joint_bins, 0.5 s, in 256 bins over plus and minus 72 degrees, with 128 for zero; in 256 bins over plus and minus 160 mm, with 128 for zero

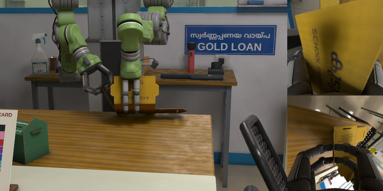R joints -13 -16 26 122 162 124 64, 439 -9 93, 37 52 -77, -22 86 47, 0, tips 18 -10 130, 18 4 129, -18 4 128, -18 -11 129. L joints -12 21 74 4 77 -162 -95, 521 89 95, -33 0 -95, 95 0 -33, 126, tips 18 74 146, 18 -74 146, -18 -74 146, -18 74 147. Torso joints 623. Base. Camera 1882 120 442, -97 1 -25, 1 100 -1

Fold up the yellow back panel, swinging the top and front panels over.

130 135 132 117 122 143 123 0 128 128 128 128 129 129 128 128 128 128 128 128 128 125 131 128 128 128 128 255 128 128 128 128 128 128 128 128 128 128 128 128 128 128 128 128
